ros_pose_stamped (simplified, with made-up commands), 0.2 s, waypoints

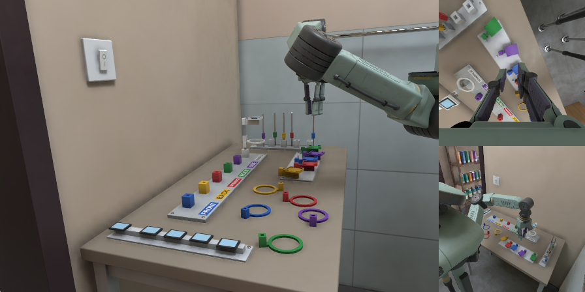R 546 -161 185, 0 0 -100, -89 46 0, 22. Base. Camera 364 935 324, 42 -88 -22, -90 -42 -5
pose: {position: {x: 0.5456, y: -0.1614, z: 0.1847}, orientation: {x: -0.518, y: 0.855, z: 0.001, w: 0.001}}
gripper: {position: 0.0221}
base: {forward: 0.0000, left: 0.0000, turn_left: 0.000}

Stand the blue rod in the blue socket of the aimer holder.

pose: {position: {x: 0.5520, y: -0.2047, z: 0.1878}, orientation: {x: -0.587, y: 0.810, z: 0.001, w: 0.001}}
